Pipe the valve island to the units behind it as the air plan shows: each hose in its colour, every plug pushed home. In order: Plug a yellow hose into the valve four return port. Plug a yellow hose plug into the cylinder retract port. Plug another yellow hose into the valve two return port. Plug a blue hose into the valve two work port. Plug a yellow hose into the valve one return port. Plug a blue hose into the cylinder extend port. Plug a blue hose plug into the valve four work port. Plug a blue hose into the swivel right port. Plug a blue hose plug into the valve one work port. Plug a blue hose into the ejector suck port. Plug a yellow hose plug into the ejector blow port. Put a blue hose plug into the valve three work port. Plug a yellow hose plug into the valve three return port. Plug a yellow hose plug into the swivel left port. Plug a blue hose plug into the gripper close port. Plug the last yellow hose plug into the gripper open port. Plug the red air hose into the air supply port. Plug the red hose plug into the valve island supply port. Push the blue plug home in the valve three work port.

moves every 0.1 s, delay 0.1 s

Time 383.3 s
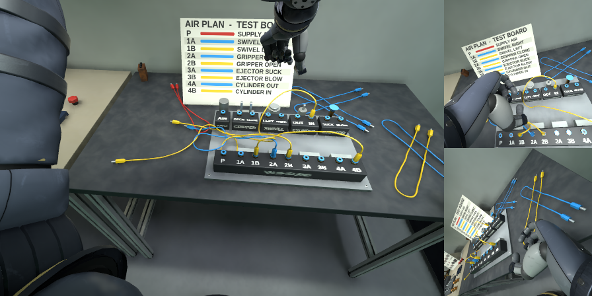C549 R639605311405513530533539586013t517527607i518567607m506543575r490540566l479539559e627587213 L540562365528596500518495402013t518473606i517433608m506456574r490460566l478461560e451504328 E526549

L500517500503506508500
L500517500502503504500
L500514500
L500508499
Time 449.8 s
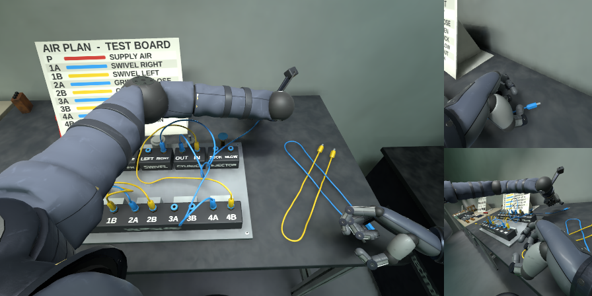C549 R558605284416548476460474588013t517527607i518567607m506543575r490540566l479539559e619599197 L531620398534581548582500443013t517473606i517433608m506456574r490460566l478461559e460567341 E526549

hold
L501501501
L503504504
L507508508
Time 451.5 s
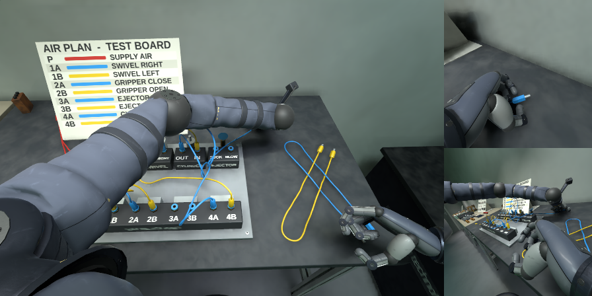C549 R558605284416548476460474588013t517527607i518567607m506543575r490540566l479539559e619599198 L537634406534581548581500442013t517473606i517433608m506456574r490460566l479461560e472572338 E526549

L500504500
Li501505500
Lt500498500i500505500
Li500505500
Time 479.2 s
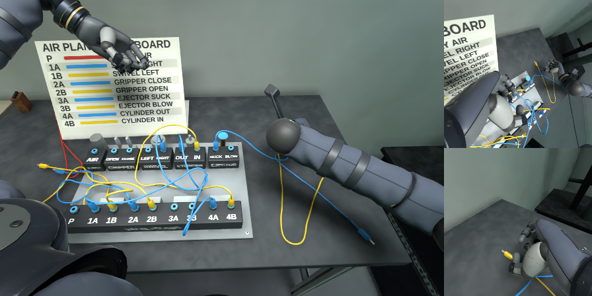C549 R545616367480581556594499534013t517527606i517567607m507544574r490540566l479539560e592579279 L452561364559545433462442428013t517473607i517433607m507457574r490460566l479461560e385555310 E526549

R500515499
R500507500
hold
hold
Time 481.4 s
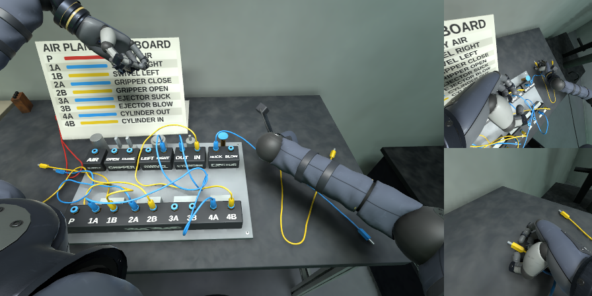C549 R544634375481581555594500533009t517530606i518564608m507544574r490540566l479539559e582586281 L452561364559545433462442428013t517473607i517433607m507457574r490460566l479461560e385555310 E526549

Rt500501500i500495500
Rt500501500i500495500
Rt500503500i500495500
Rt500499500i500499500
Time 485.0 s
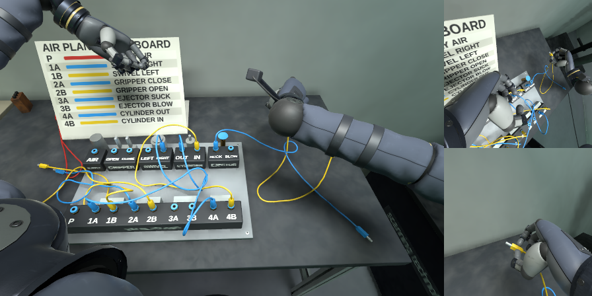C549 R536590379480573565565460564001t517534607i518556609m507545562r490543555l478542551e594563282 L452561364559544433462442428013t517473607i517433607m507457574r490460566l479461560e385555310 E526549

R485485499511480481500e509487496
R483486497511480480500t501510494e507486497
R483488496511480479500t501509495e508486496
R484489495511481478500t501511494i502489493e506486497 Le499499499
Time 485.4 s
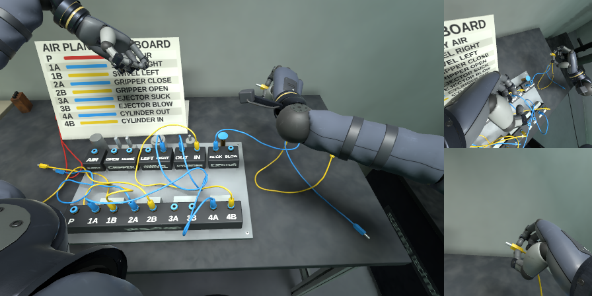C549 R529583379480568570528435571001t517534606i518556609m507545563r490543555l478542551e597557281 L452561364559544433462442428013t517473607i517433607m507457574r490460566l479461560e385555310 E526549

R484491493511481478500t501512494i503488492e506487496
R483492492511481479500t501509496i502491494m500500499e505487497
R484494491511482478500t501510495i502489493
R484496491511483478500t501509496i502491494
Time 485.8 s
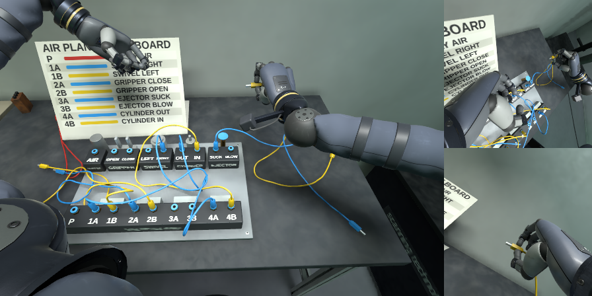C549 R522579376481562576485422561001t517534606i518556609m507545563r490543555l478542551e599551280 L452562364559544433462442428013t517473607i517433607m507457574r490460566l479461560e385555310 E526549

R485497490511483478500
R486499489511482478500i502490494
R487500488511482477500e502491498
R488503487511483477500t500510495i502489493m500500501e502492498
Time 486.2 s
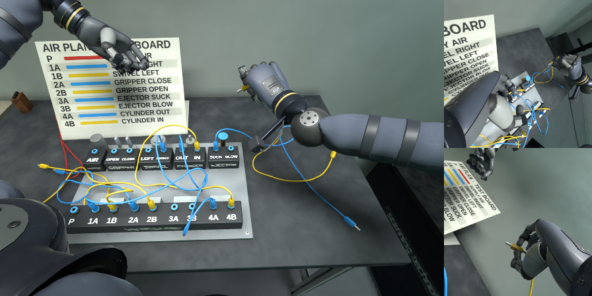C549 R515577372481555581446425538001t517534606i518556609m507545562r490543555l478542551e601548278 L452562364559544433462442428013t517473607i517433607m507457574r490460566l479461560e385555309 E526549

R488504487511483478500t501511494e504498497
R490505487512483478500t500509496i502491494e503504498
R491507487512483478500t500510495i502489493
R492508486511482478500t501512494i503488492
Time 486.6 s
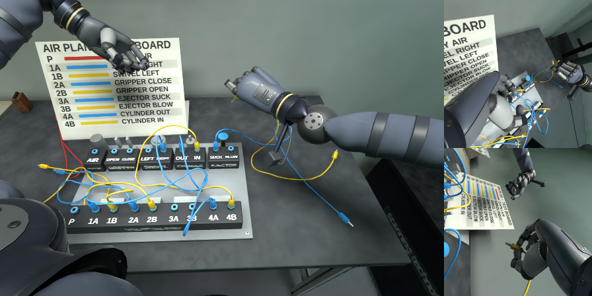C549 R510579367478548585417445509001t517534606i518556609m507545563r490543555l478542551e602546278 L452561364559544433462442428013t517473607i517433607m507457574r490460566l479461560e385555310 E526549

R493509486511482477500t501514493i503486491
R496513486511483477500t501516492i503484489
R497520486511483478500t502517490i504483487
R497529488509485481500t502518489i504482486
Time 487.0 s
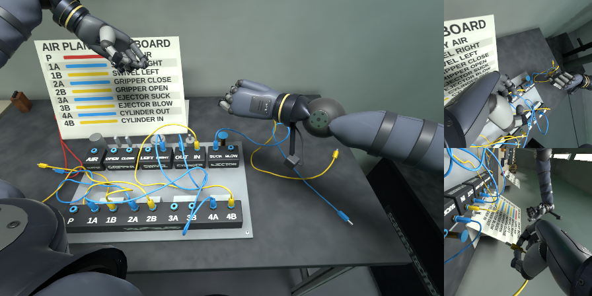C549 R507582361471542586405478479001t517535606i519556609m507545563r490543555l478542551e604555276 L452561364559545433462442428013t517473607i517433607m507457574r490460566l479461560e385555310 E526549

R497538492506490488500
R497541496503495495500t501515491i503484488m500500499
R499538499501498498500t501511495i503487492
R500530500t500508496i502490493
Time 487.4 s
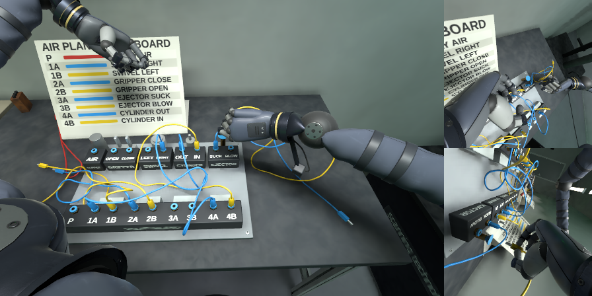C549 R505597357465539585407499463001t517535606i519556609m507545563r490543555l478542551e603569274 L452561364559545433462442428013t517473607i517433607m507457574r490460566l479461560e385555310 E526549

R500521500
R500514499
hold
hold
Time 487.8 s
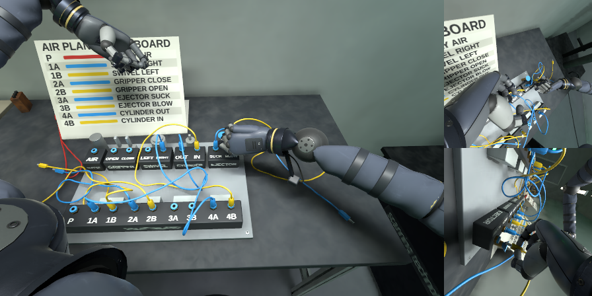C549 R505607357465540585407500462001t517535606i519556609m507545562r490543555l478542551e601578273 L452561364559545433462442428013t517473607i517433607m507457574r490460566l479461560e385555310 E526549

hold
R500500500
hold
R500502500503500502500
R499505499508500503500
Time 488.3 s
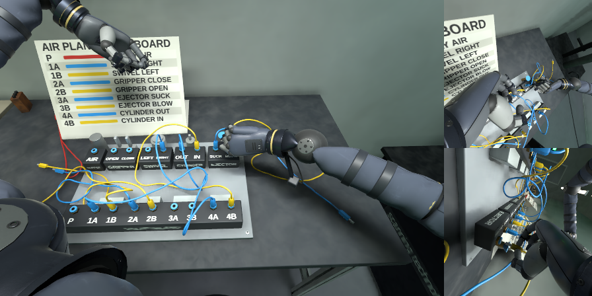C549 R505608357465540585407500462001t517535606i519556609m507545562r490543555l478542551e601578273 L452561364559544433462442428013t517473607i517433607m507457574r490460566l479461560e385555310 E526549

R500508498508500503500
R501506499
R501505500
R500505500
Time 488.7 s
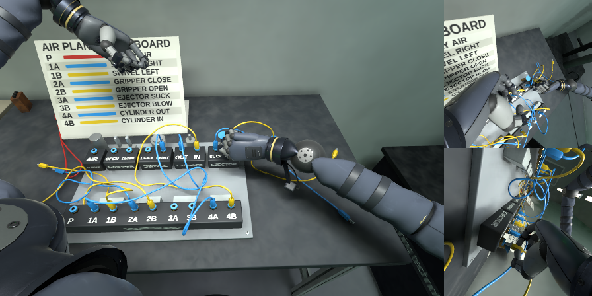C549 R505610357464531588407499462001t517535606i519556609m507545562r490543555l478542551e600587269 L452561364559545433462442428013t517473607i517433607m507457574r490460566l479461560e385555310 E526549

R499505499
R501504498t500509496i502488492m500500501
R501503498498500499500t501511495i503487491
R501504499494500497500t501513493i502485489
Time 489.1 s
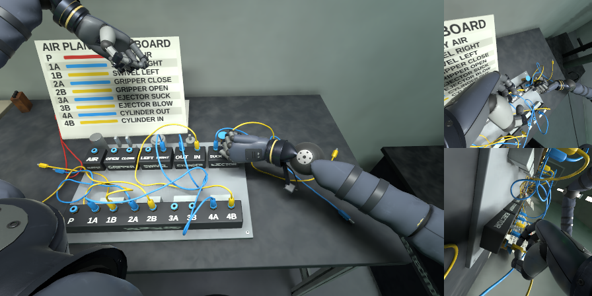C549 R505611357464531588407499462001t516535606i519556609m507545562r490543555l478542551e600588269 L452561364559545433462442428013t517473607i517433607m507457574r490460566l479461560e385555310 E526549

R501505500492500496500t503515492i503484488
R501507500491500496500t503517491i504482487
R501508500492500497500t503518490i504481486
R502510499493500497500t504518490
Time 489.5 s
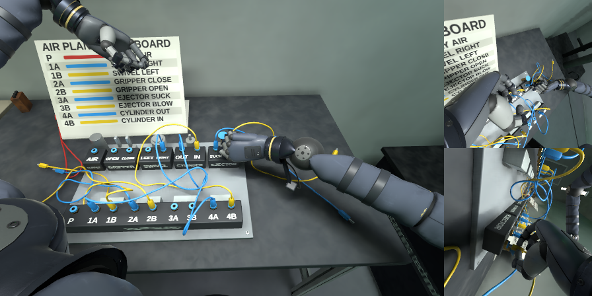C549 R505613357465540585407500462001t515535606i518556609m507545563r490543555l478542551e600581272 L452561364559544433462442428013t517473607i517433607m507457574r490460566l479461560e385555310 E526549

R502512500495500498500
R502513500i504481485
Rt506518489i504482487
R502512500
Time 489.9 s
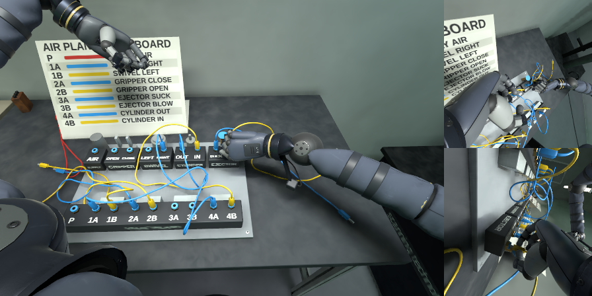C548 R505614358466545583407499463000t513535606i519557609m507545563r490543555l478542551e600579274 L452561364559545433462442428013t517473607i517433607m507457574r490460566l479461560e385555310 E526549

hold
R502511500
hold
hold
R502507500t505512494i503487492
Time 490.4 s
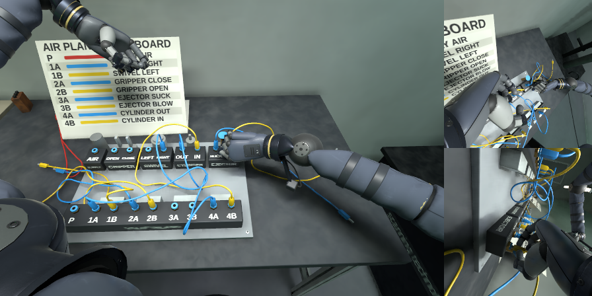C548 R505614357466545583407499463000t512535606i518557609m507545563r490543555l478542551e600579274 L452561364559545433462442428013t517473607i517433607m507457574r490460566l479461560e385555310 E526549

R502504500t501503499i501497499
R502503500t500499500i500501500
R502500501t500497500i500502500
R500490503t500495501i500503499
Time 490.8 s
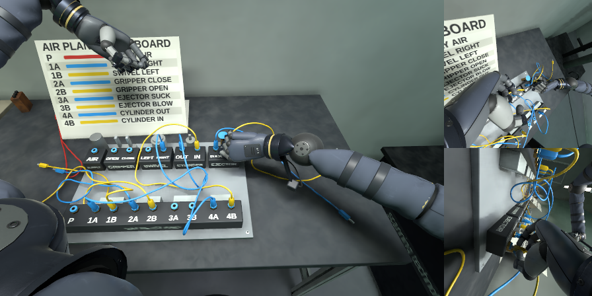C549 R506615357467547582407500462001t512535606i518558609m507545563r490543555l478542551e600578274 L452561364559545433462442428013t517473607i517433607m507457574r490460566l479461560e385555310 E526549

R498480505t500495501i500503500
R497480504t500499500i499503500
R498487502
R499493501t502501499i499502499m500499505r500498504l500498504
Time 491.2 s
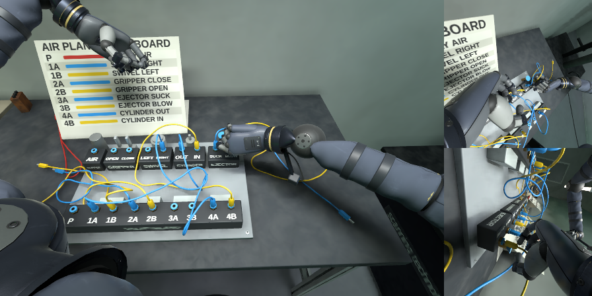C549 R505609358467547582407500463008t512530606i518562609m507545563r490543555l478542551e600574276 L452561364559544433462442428013t517473607i517433607m507457574r490460566l479461560e385555310 E526549

Rt504500500i500501499m500498507r500499503l500499503
Ri500500499m500498507r500498507l500498506
Rt503500501m499500506r500499504l500499503
Rt502504501i501495500m499501505r500499507l501499505
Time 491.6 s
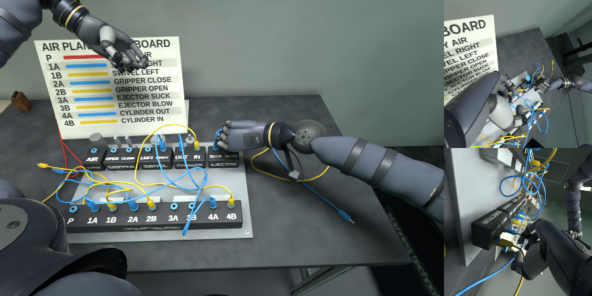C549 R505607358467547582407500462006t516531606i518563608m507543570r490541560l478540554e600572276 L452561364559544433462442428013t517473607i517433607m507457574r490460566l479461560e385555310 E526549

Rt501505500
Ri501495500r500500503
Ri500494500l500500501
Ri500495500
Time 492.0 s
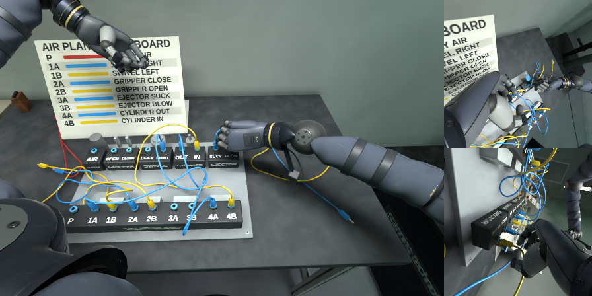C549 R505607358467547582407500462001t517535607i519559608m506544574r490540566l479539559e600572276 L452561364559544433462442428013t517473607i517433607m507457574r490460566l479461560e385555310 E526549

Rt500501500i500494499
Rt500502500i501494499
Rt500503500
Rt500503500i501495498
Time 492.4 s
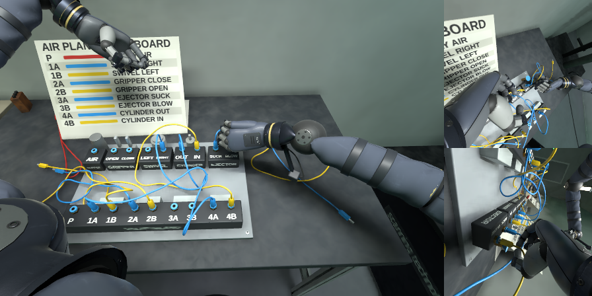C549 R505607358467547582407500462000t517537606i519553609m506544574r490540566l479539560e600572276 L452561364559544433462442428013t517473607i517433607m507457574r490460566l479461560e385555310 E526549

Rt500505500i500499499
Rt501504498i501495497
Rt502511493i503488492m500500497r500500497l500500498
R501501500t503517488i504482486l501500497
R501503500t503518488i504482486m500500497r500500497
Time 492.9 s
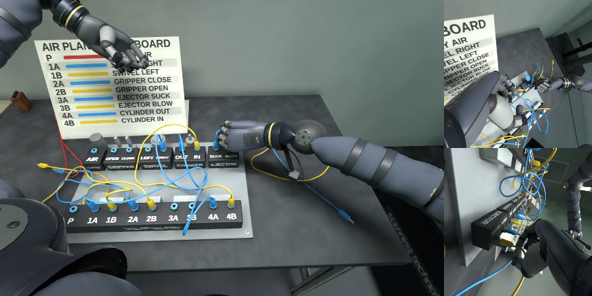C549 R505607358467547582407500462000t517538606i519552608m506544574r490540566l479539559e600572276 L452561364559545433462442428013t517473607i517433607m507457574r490460566l479461560e385555310 E526549

R501506500i504483488m500500497r500500497l501501497
R501508500t502516490m500500497r500500497
R501510500m500500497r500500497l500500498
R501513500m500500497r500500497l500500498
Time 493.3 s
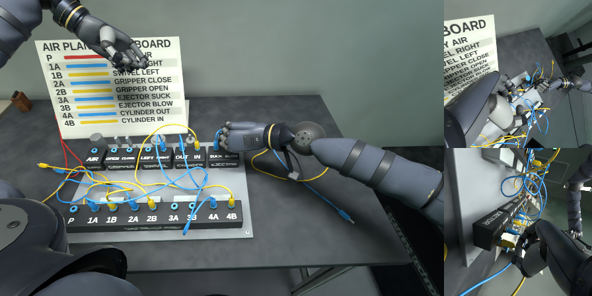C549 R505608359467546582407500463000t518540605i519551607m506544569r490540561l479540555e600574276 L452561364559545433462442428013t517473607i517433607m507457574r490460566l479461560e385555310 E526549

R501514500m500500497l500500498
R501514500m500500497r500501497l500501498
R502514500t504514492m500500497l500501498
R502514500
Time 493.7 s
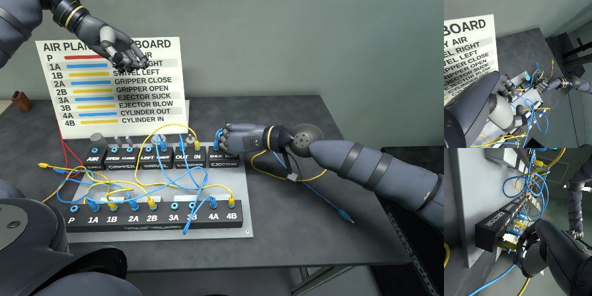C548 R505609359467546582407500463000t516541604i520550606m506544566r490540558l479540553e599575276 L452561364559545433462442428013t517473607i517433607m507457574r490460566l479461560e386555310 E526549

Rm500501498r499501499l500501499
hold
Rr499501499
Rr500502499
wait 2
R502506500
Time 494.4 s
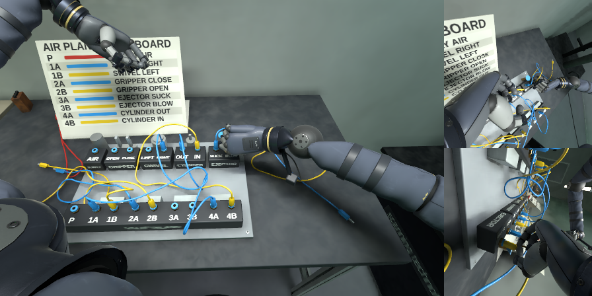C548 R505610359467546582407500463000t516541604i520550606m506545563r490543556l478542551e599575276 L452561364559545433462442428013t517473607i517433607m507457574r490460566l479461560e385555310 E526549

R502501500
R502499501
R502499501
Rt504515491
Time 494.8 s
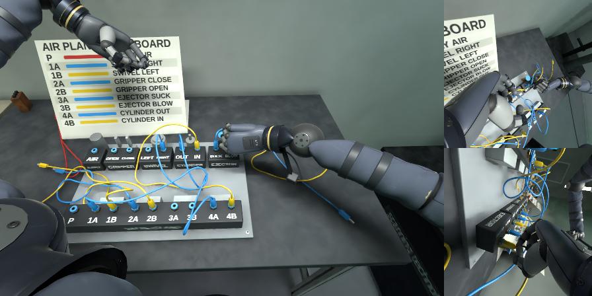C549 R505609358467547582407500463000t516541604i520550606m506545563r490543556l478542551e599574276 L452561364559544433462442428013t517473607i517433607m507457574r490460566l479461560e385555310 E526549

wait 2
Rt504512493i503487491m500500501r500500501
Rt503502498i501498497m500498503r500499502l500499501
Rt502491502i498512500m500500506r500499505l501498506
Rt502486503i498516502m500499507r500498505l500498505
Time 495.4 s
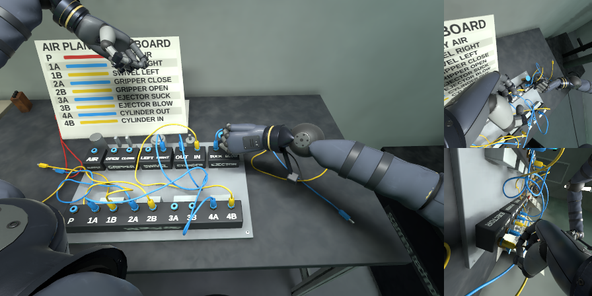C549 R505609358467547582407500462000t516541604i520550606m506544564r490543557l478541551e600574276 L452561364559544433462442428013t517473607i517433607m507457574r490460566l479461560e385555310 E526549

R501500500t502485504i497517502m500500506
Rt501491501i499509501m500501504r500500502l500500502
Rt500498500i500502500m500500504r500500502
Ri500499500r500500502l501500502
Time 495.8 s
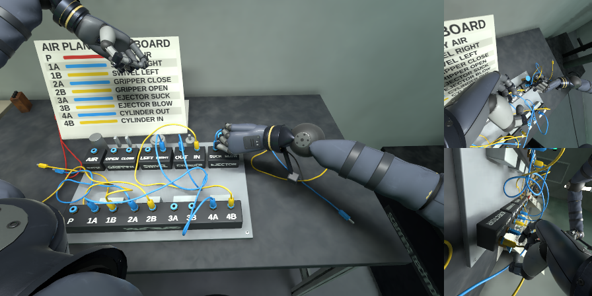C549 R505609359467547582407500463014t517527607i517568608m506544571r490541562l478539556e599574276 L452561364559545433462442428013t517473607i517433607m507457574r490460566l479461560e385555310 E526549

R501497496r500500502
R503493491r500500502l500500502
R506485487
R508477482499499499500r500499501l500500501
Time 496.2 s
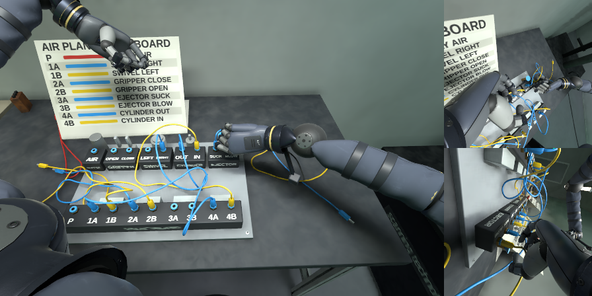C549 R506608357467547582407500463013t517527606i517567608m506543574r490541564l479539559e601572275 L452561364559544433462442428013t517473607i517433607m507457574r490460566l479461560e385555310 E526549

R510466482496499498500r500499501
R510454486493499497500
R513447490489498496500
R519447490484497494500
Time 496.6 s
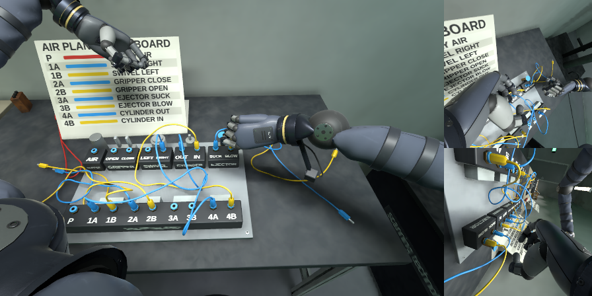C549 R509594350467552579408500462013t517527606i517567608m506543574r490540566l478539560e607557273 L452561364559544433462442428013t517473607i517433607m507457574r490460566l479461560e385555310 E526549

R528459487479496491500
R538477484476495489500
R544493482474495487500
R546503481473495486500
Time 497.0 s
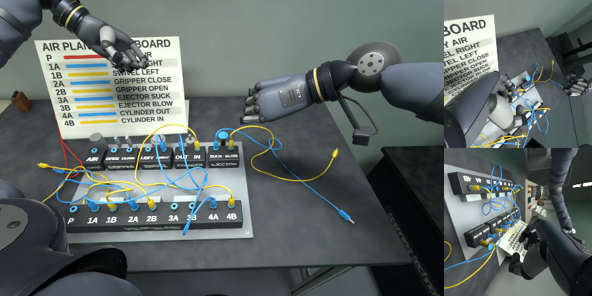C549 R521578344471575560410500457013t517527606i517567608m506543574r490540566l478539560e610543271 L452561364559544433462442428013t517473607i517433607m507457574r490460566l479461560e385555310 E526549

R546508480473495486500
R546510481473495486500
R545512482474495485500
R544513482474495484500
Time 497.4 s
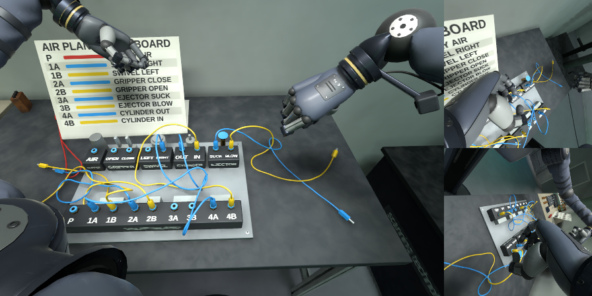C549 R541581334486596524413500450013t517527606i517567608m506543574r490540566l478539560e608537271 L452561364559544433462442428013t517473607i517433607m507457574r490460566l479461560e385555310 E526549

R542520482475495484500
R540530483477496484500
R534541484480496487500
R527549487485497490500
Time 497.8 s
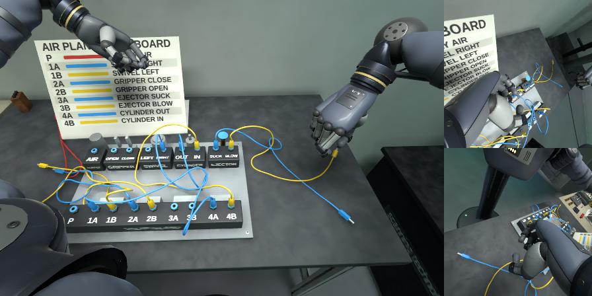C549 R560589325507599489417500445013t517527606i517567608m506543574r490540566l478539560e604538275 L452561364559545433462442428013t517473607i517433607m507457574r490460566l479461560e385555310 E526549

R519551491490498493500
R513547493494499495500
R508540494496499496500
R506532495497499497500
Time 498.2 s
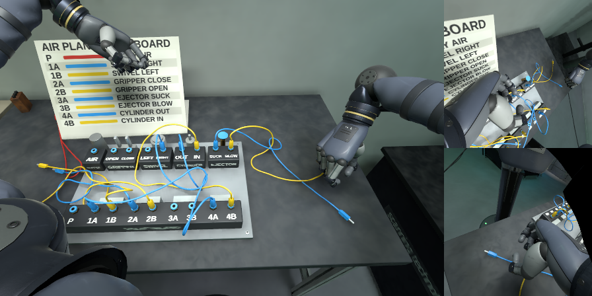C549 R570609320519595473418500442013t517527606i517567608m506543574r490540566l478539560e602548278 L452561364559545433462442428013t517473607i517433607m507457574r490460566l479461560e385555310 E526549

R505524497498499498500
R504517498
R502510499
R501504499500500500500
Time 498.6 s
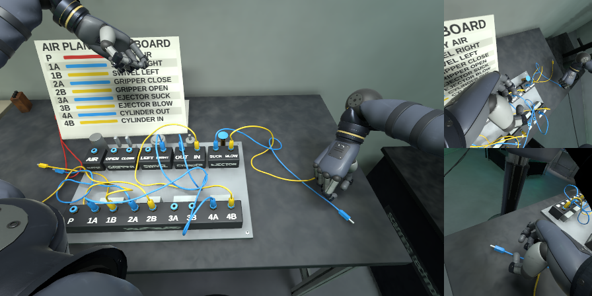C549 R572621318522593470419500441013t517527606i517567608m506543574r490540566l478539560e600555279 L452561364559545433462442428013t517473607i517433607m507457574r490460566l479461560e385555310 E526549

hold
R500500500
hold
hold
R503503495
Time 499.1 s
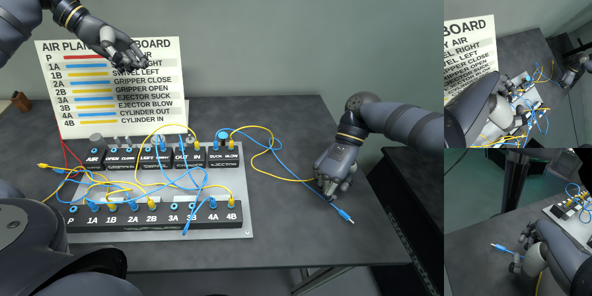C549 R573622318522593470419500441013t517527606i517567608m506543574r490540566l478539560e600555279 L452561364559544433462442428013t517473607i517433607m507457574r490460566l479461560e385555310 E526549

R506507490
R509511486499500500500
R510514485
R508515488
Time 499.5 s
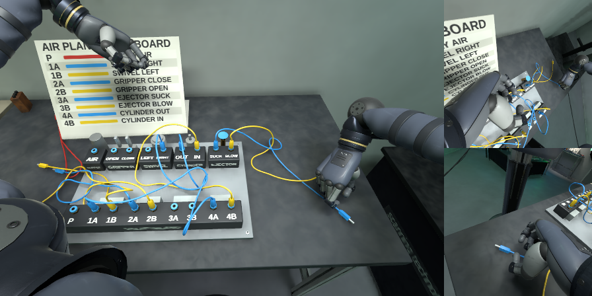C549 R575624315522593470419500441013t517527606i517567608m506543574r490540566l478539560e603556277 L452561364559544433462442428013t517473607i517433607m507457574r490460566l479461560e385555310 E526549

R506515491
R503514495
R501513498
R500510500
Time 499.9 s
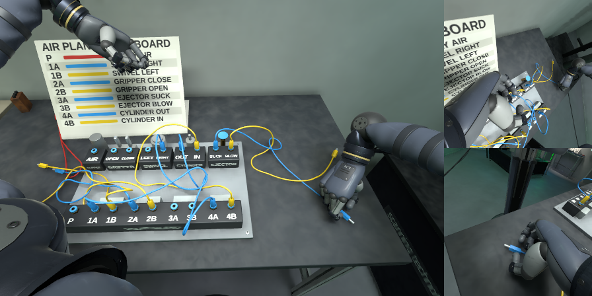C549 R577631310522593469419500441013t517527606i517567608m506543574r490540566l478539560e606559274 L452561364559544433462442428013t517473607i517433607m507457574r490460566l479461560e385555310 E526549

R500507500
hold
hold
Rt500504500i501496500
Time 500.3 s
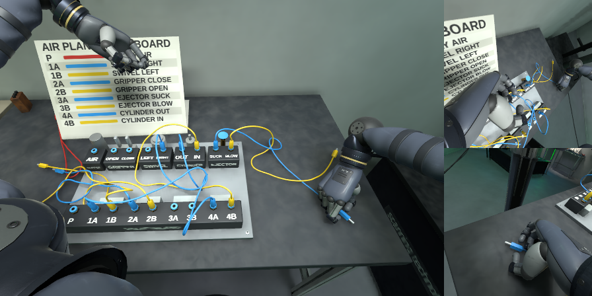C549 R577634311522593469419500441013t518527606i517567608m506543574r490540566l478539560e605561275 L452561364559544433462442428013t517473607i517433607m507457574r490460566l479461560e385555310 E526549

Rt500505500i501495500
Ri501495500
Ri500495500
Ri500495500
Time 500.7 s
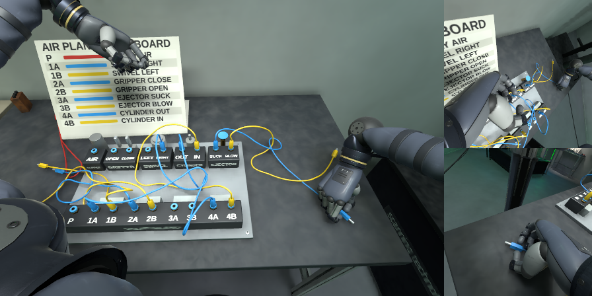C549 R577634311522593469419500441006t518532606i518562608m506543574r490540566l478539560e605561275 L452561364559544433462442428013t517473607i517433607m507457574r490460566l479461560e385555310 E526549

Rt499501500i500495500
Rt500503500i501495500
R501499500t500502499i500497498
R501497500t501509495i502492494m500500497r500500498l501500498
